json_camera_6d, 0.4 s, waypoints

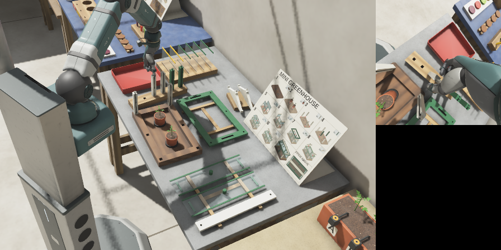R -157 -242 1816, 29 94 18, -46 -3 89, 20, tips 25 32 125, 22 65 94, 5 68 99. Base. Camera 1233, 5 -73 -68
{"arm": {"position": [-0.157, -0.242, 1.816], "rotation": [-0.841, 0.341, -0.420, -0.457, -0.034, 0.889], "gripper": 0.020, "thumb": [0.025, 0.032, 0.125], "index": [0.022, 0.065, 0.094], "middle": [0.005, 0.068, 0.099]}, "base": [0.000, 0.000, 0.000]}

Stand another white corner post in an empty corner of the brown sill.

{"arm": {"position": [-0.158, -0.214, 1.841], "rotation": [-0.839, 0.342, -0.424, -0.461, -0.031, 0.887], "gripper": 0.020, "thumb": [0.025, 0.032, 0.125], "index": [0.022, 0.065, 0.094], "middle": [0.005, 0.069, 0.099]}, "base": [0.000, 0.000, 0.000]}
